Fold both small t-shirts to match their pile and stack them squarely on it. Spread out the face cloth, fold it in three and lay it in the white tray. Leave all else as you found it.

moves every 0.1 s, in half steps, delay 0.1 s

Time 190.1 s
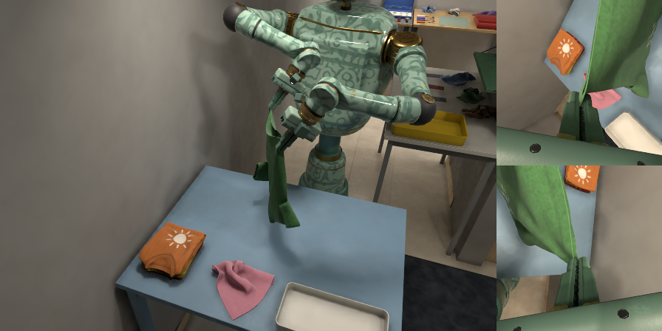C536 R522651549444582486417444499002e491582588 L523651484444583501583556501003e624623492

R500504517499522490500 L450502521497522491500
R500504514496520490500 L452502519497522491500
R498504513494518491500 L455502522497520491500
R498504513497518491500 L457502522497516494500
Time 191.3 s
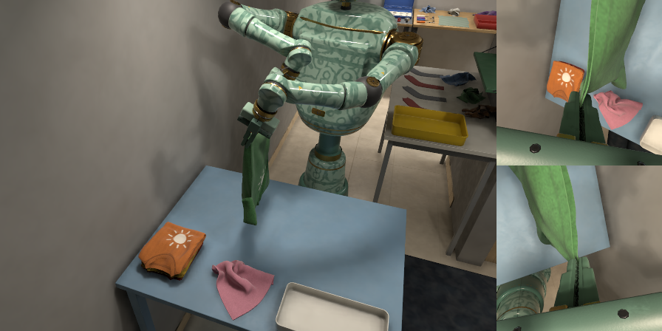C536 R521653556455589498415458531002e487581592 L499653494460591515585542469003e590615506

hold
hold
hold
hold
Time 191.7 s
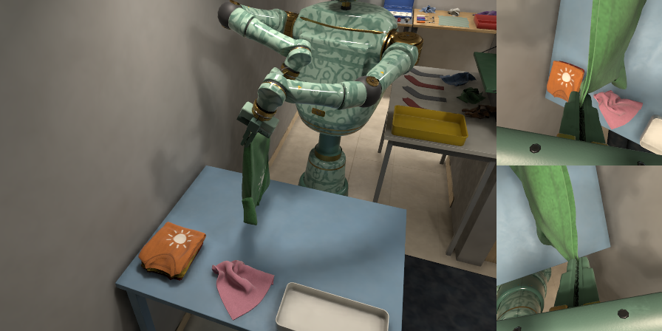C536 R521653556455589498415458531002e487582593 L498653494460591514585542469003e589615506

hold
hold
L500500500500502500500
hold
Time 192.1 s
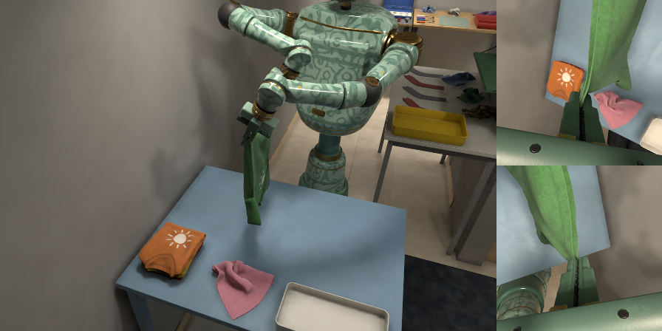C536 R521653556455589498415458531002e487582593 L498653494460591514585542469003e589615506

R501502501 L501500501
R501506501 L501504501
R501510501 L503512500
R503516500 L501516501
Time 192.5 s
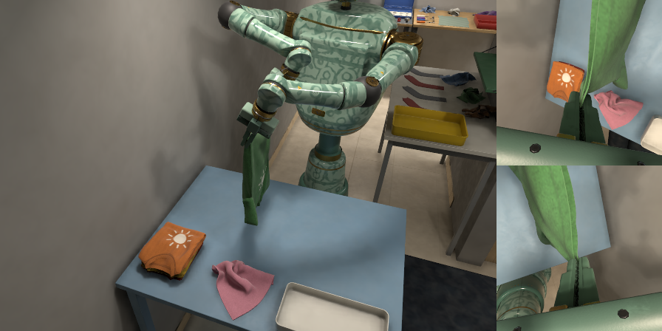C536 R521654556455589498415458531002e487582592 L498654494460591515585542468003e589616506

R504522501 L504522501
R504524501 L504526501
R504526501 L504526501
R504528501 L504526501
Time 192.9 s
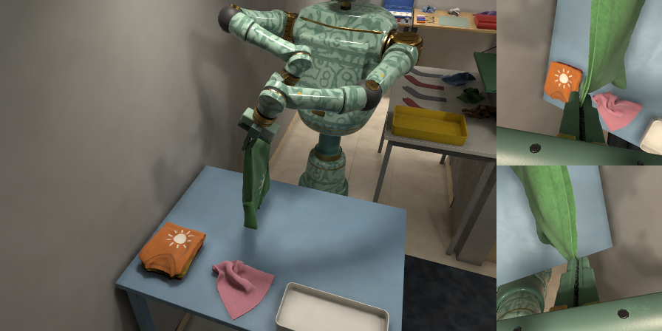C536 R522659556455589498415458531002e487586590 L499659494460591515585542468003e590619506

R503526500 L506526500
R506522500 L506524500
R507522499e504522490 L507522499
R509520497e504520490 L509518497
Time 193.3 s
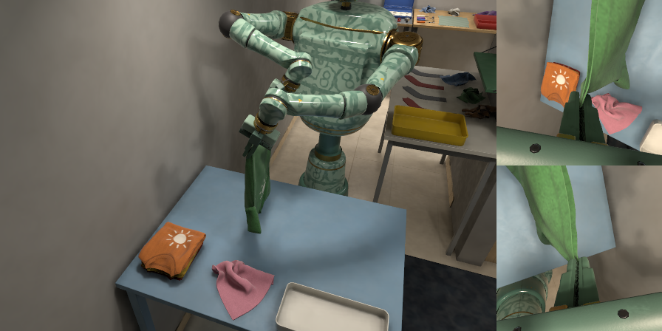C536 R522665556455589498415458531002e488590588 L500665494460591515585542468003e592623506

R511518497e504516490 L513518496
R516518496499502499500e506518489 L516518496499500499500
R518518496500502497500 L517518494
R520518494 L518516493
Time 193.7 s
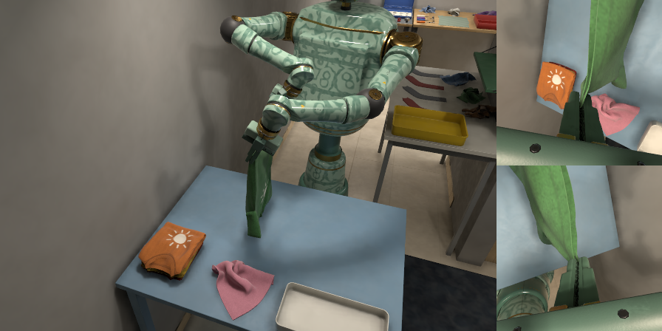C536 R525670555456590498415458532002e489594585 L503669493461591514585541468003e595626504

R521518493 L521518493500500497500
R524518490500500497500 L524518493
R524518490 L524518493
R524518493 L526518492499500499500
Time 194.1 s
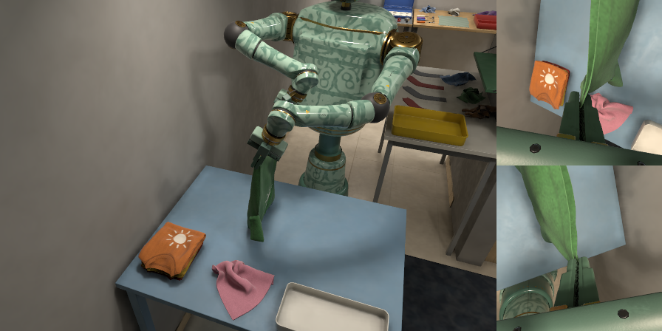C536 R529673553457590499414459532002e492597583 L507673492462591514586540468003e598628503

R524518493500500497500 L526518492
R524518493 L523518492500500497500
R524520490500500497500 L523520492
R524524490 L526524492500500497500
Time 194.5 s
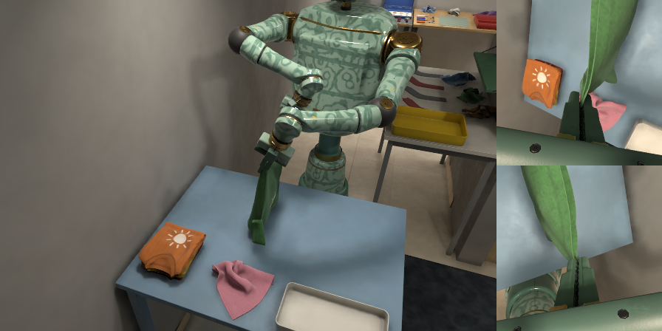C536 R534677551458591499414460532002e496600579 L512677490463592513586539468003e603630501

R527526490500500497500 L528526492
R530526490e520532486 L530526490499500499500
R533528490500500497500 L531528489499500499500
R531530489 L533528488500500497500
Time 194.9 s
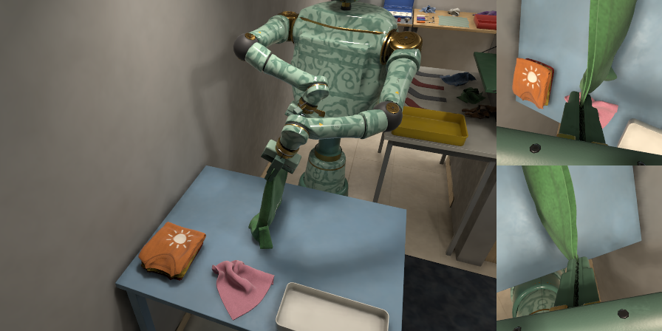C536 R541684549460592500413462532002e502608575 L519684487465593513587538468003e609634500

R531530489500502497500 L534530489500500497500
R533528488501502496500 L534530489499500499500
R534528489501500496500 L533528488499500499500
R533528490 L531526489500500497500e523506495
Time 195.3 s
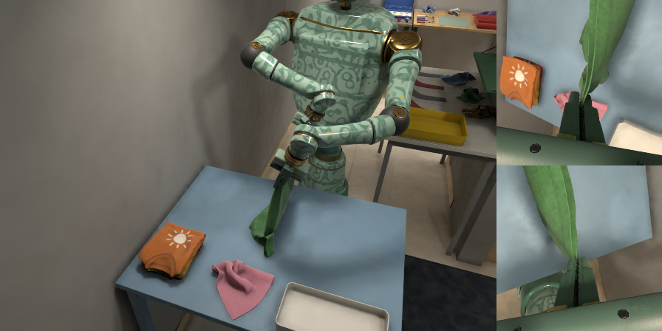C536 R547690546461592501413463532002e507612572 L525690485466593513587536468003e614637499

R530526490500500497500 L528526492500500497500e520504494
R526524492 L527524490
R521520493500500497500 L523520492499500499500
R518516493 L518516493
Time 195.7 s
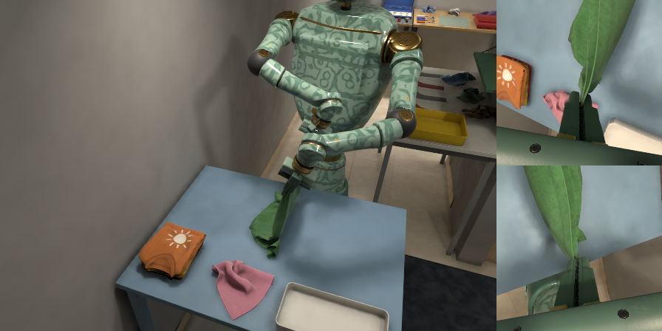C536 R554696544463593502412464532002e513618570 L532696483467594512588535468003e619639498

R513510496 L514510497
R510506499 L510506499
R504504499499500499500
hold
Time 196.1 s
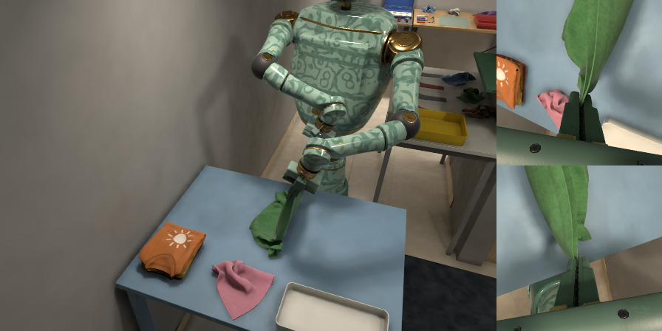C536 R557699543464593502412465532002e516620570 L535699481468594512588535468003e621640498

hold
R501498501
hold
hold
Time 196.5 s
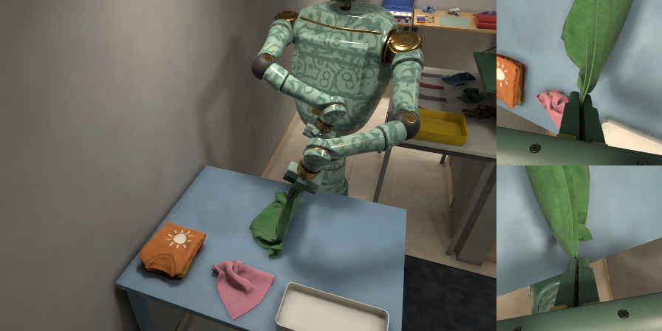C536 R557699543464593501412466532002e516621570 L535699481468594512588534468003e621640498

hold
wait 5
R497500503500502500500 L497500503
R493500504 L490500504500502500500 B500501503
R489498506500502500500 L483500508500504500500 B500502507
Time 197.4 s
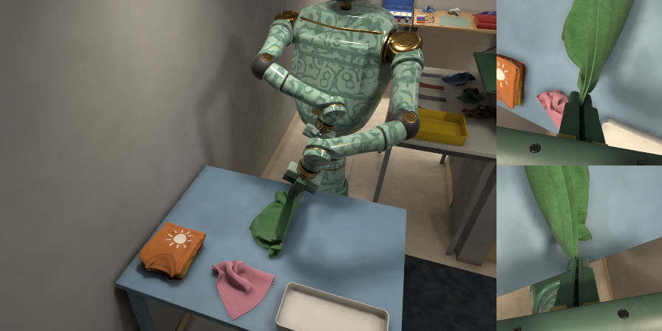C536 R557699543464593502412466533002e516620570 L535699481468594512588534468003e621640498

R486498508500504500500 L476498513500504500500 B499503511
R483500511500506500500 L470498515500506500500 B499504513
R480500514500508500500 L464498521500508500500 B499504515
R476500515501508501500 L459498521499506499500 B498505518
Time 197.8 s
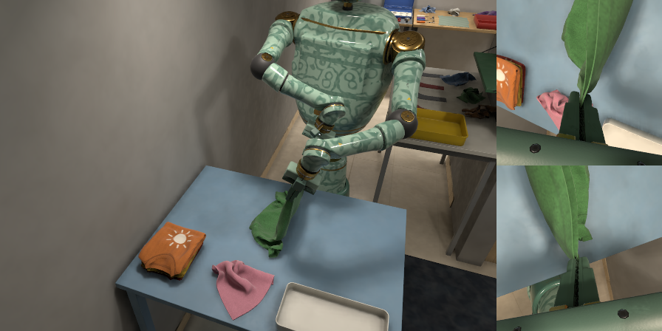C536 R557699543464593502412466533002e515619567 L534699482468594513588534467003e619640501

R470500518501508501500e474500511 L455498522499506499500 B498506520
R470498518500508500500 L455498525499508501500 B499506521
R470498518500508500500 L452500525499510501500 B499506522
R469500517500508500500 L449500525500508500500 B498506522
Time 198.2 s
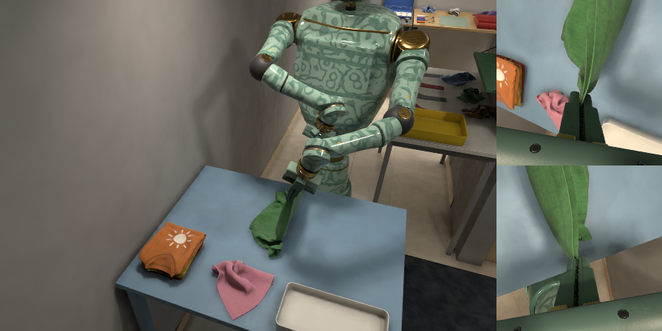C536 R557699543464593502412466533002e514619564 L535699481468594512588534467003e618639504

R469500517500508500500 L452498525500508500500 B498506521
R472498520500510500500 L455498525499508501500 B499506521
R474498517500508500500 L457498522499508501500 B499505520
R476500513503506500500 L462500518500506500500 B498505517
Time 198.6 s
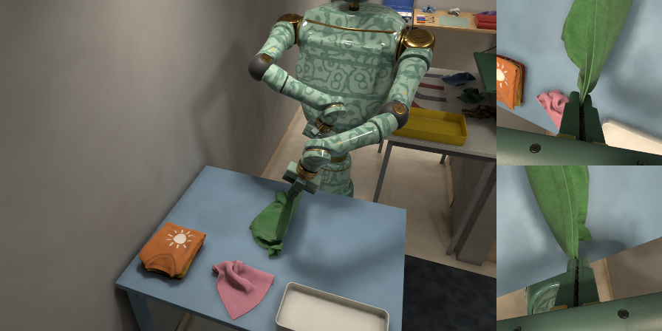C536 R557699543464593501412466533002e513618560 L535699481468594512588534467003e616638509

R479500513503506500500 L466500517500506500500 B499505515
R483498511500506500500 L473498515 B499504513
R487498507 L479498510500504500500 B499502510
R491500506500502500500 L486498508 B500501506
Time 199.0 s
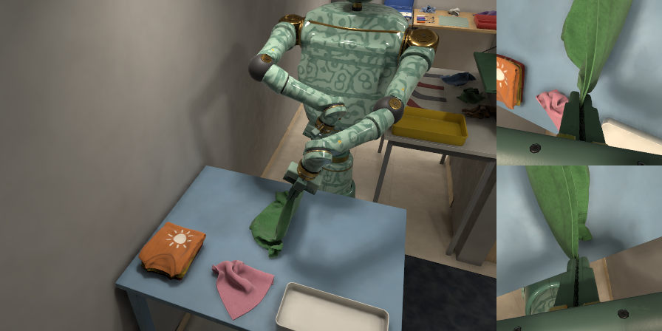C536 R557699543464593502412466532002e513617557 L535699481468594512588534468003e613635514

L491498506
R499500501
hold
hold
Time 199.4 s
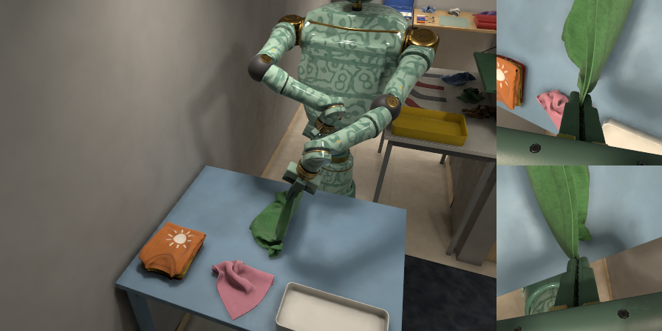C536 R557699543465593502412466532002e513616557 L534699481468594512588534468003e611634515

hold
hold
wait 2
R501498501e499500499 Le507510493
Re497502497 Le510516490
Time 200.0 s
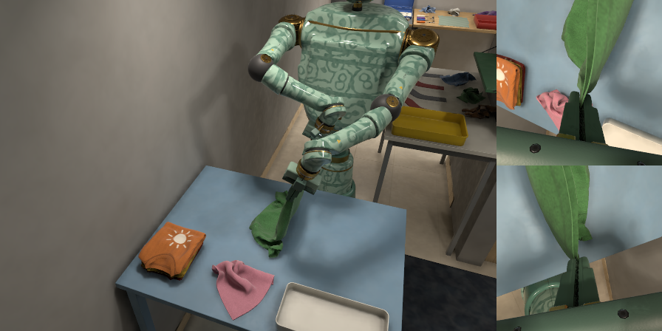C536 R557699543464593502412466532002e513616556 L534699481468594512588534468003e612635515

R500498500e497504497 L500496500e510518487
Re497502497 Le510516487
Re497504497 Le510520487
R501496501e497506497 L500498503e510522487
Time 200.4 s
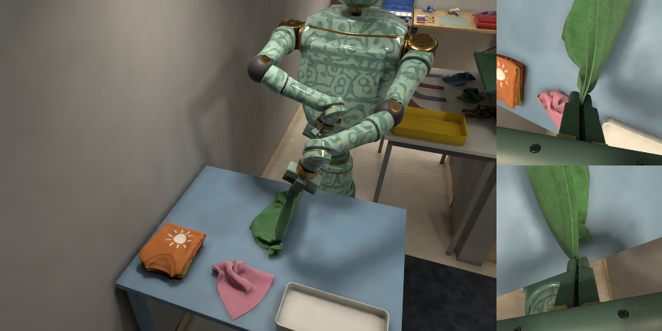C536 R557699543465593502412466532002e512617556 L534699481468594512588534468003e614639512

Re496506496 Le510524485
Re496506496 Le510526485
Re497506497 Le509526483
Re497506497 Le509526483
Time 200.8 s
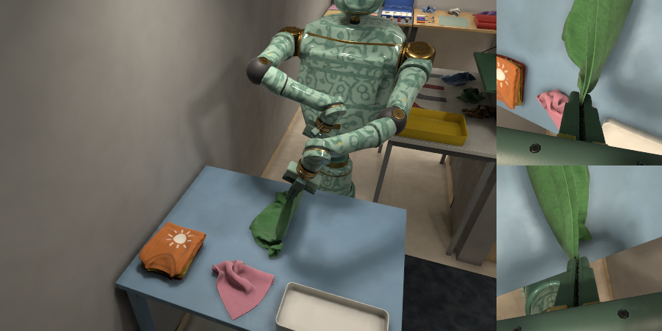C536 R557699543465593502412466532002e512619555 L535699481468594512588534468003e616644509

Re497506497 Le507526484
Re497506497 Le506524486
Re497506497 L500498500e503522486
Re499506499 Le503522486
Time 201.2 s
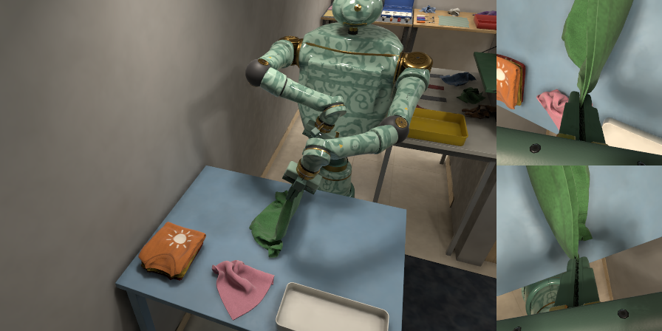C536 R557699543465593502412466532002e511620555 L535699481468594512588534468003e618650506

Re499506499 Le503524486
Re497506500 L500498500e503522486
Re497508500 Le503522486
Re497508500 Le502522484
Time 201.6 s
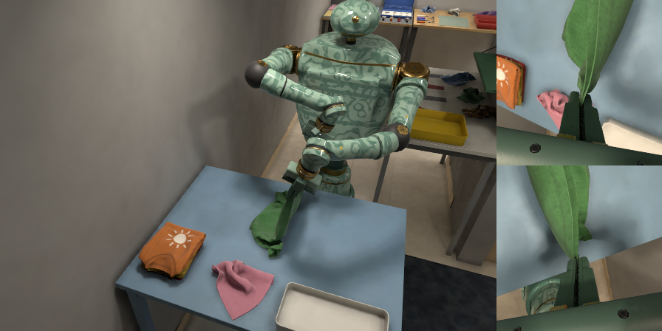C536 R557699543464593502412466532002e510621554 L535699481468594512588534468003e619655503

R501500499e497508500 Le502524484
Re497510500 Le500524486
Re497508500 Le500522486
Re497508503 Le500518486
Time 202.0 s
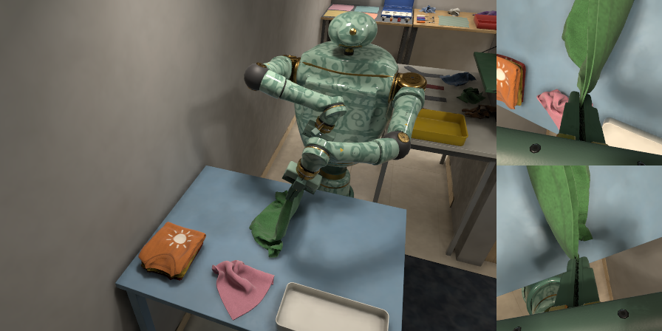C536 R557699543464593502412466532002e510624555 L535699481468594512588534468003e620660499

Re499506501 L499500501e499514490
R501500501e499504501 Le499512493
R500500503500500500500
Re497506500 Le501508496
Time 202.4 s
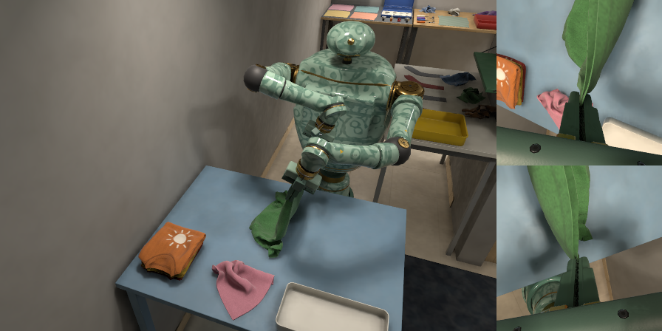C536 R557699543464593502412466532002e509625555 L534699481468594512588534468003e620663497

R500502500
hold
hold
hold
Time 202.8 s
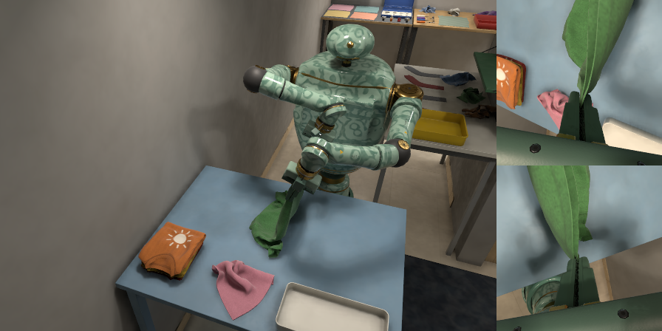C536 R557699543464593502412466532002e509626555 L534699481468594512588534467003e620664496

R501500501
hold
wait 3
R504502501501502499500 L503504500
R507504499506502497500 L507508499499500501500
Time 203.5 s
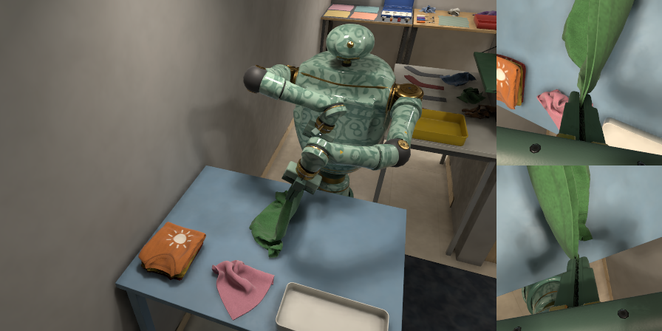C536 R557699543464593502412466532002e509626555 L534699481468594512588534467003e619664496

R513508496510504496500 L513512496496498501500
R517514494511504494500 L517514494494496503500
R518518493514506494500 L518518493493498504500
R520520492516506493500 L521520493491498503500
